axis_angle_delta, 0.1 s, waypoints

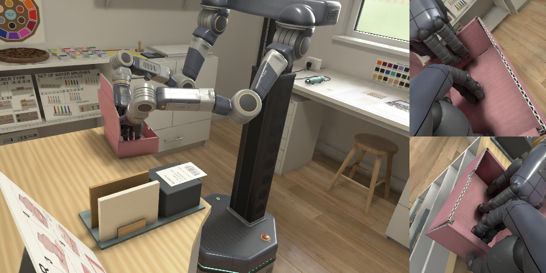R 534 -112 855, 17 -3 -99, 20 98 0, 9, tips 15 35 123, 24 59 125, 6 59 124, -10 43 58, -21 41 53. L 561 7 837, 4 -1 -100, 12 99 0, 45, tips 15 -16 124, 24 -75 125, 6 -78 125, -9 -40 65, -21 -40 59. Base. Camera 1049 942 1389, -59 -68 -43, -78 61 10

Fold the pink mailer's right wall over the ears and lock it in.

right position: 0.1 0.1 0.0; rotation: -0.90 -0.09 0.42 0.2; gripper: 0.1; thumb: 0.3 2.5 -1.0; index: -0.2 -1.3 -0.5; middle: 0.0 -0.9 -0.4; ring: 0.0 -0.1 0.0; little: 0.0 0.0 -0.1
left position: -0.1 0.1 -0.9; rotation: 0.85 0.50 -0.18 0.5; gripper: 4.6; thumb: 0.0 -0.1 0.0; index: 0.0 -0.5 0.1; middle: 0.0 0.1 0.0; ring: 0.0 0.0 0.0; little: -0.1 0.0 -0.1
base: 0.0 0.0 0.0
